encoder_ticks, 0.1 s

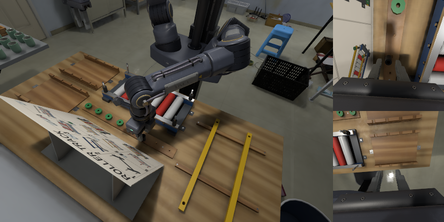R joints -17 13 -38 89 -11 73 -19, 423 -382 1061, 0 0 -100, 3 -100 0, 34. L joints 4 75 45 49 -64 80 -55, 642 80 852, 0 0 -100, -100 -2 0, 34. Torso joints 506. Camera 878 279 1372, -57 -27 -77, -50 86 7
1853,2201,1611,3063,1925,2883,1832,34,2099,2904,2556,2602,1319,2959,1427,34,506

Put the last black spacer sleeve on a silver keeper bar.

1853,2201,1611,3063,1925,2883,1833,34,2105,2920,2546,2607,1315,2937,1429,34,506
